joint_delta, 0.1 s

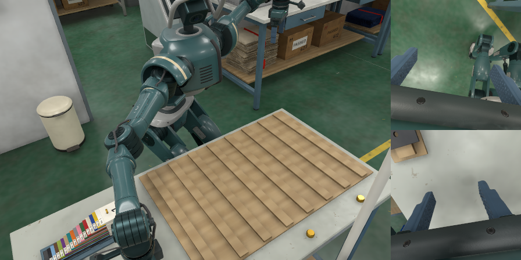R joints 72 80 -53 39 -108 99 -102, 322 -750 862, -1 -1 -100, -86 51 0, 66. L joints 171 83 -133 125 -61 115 -135, 274 360 1013, 0 1 -100, 1 -100 -1, 110. Torso joints 261. Base. Camera 611 -960 1570, -40 66 -63, 88 48 -6

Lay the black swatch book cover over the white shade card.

B499471500
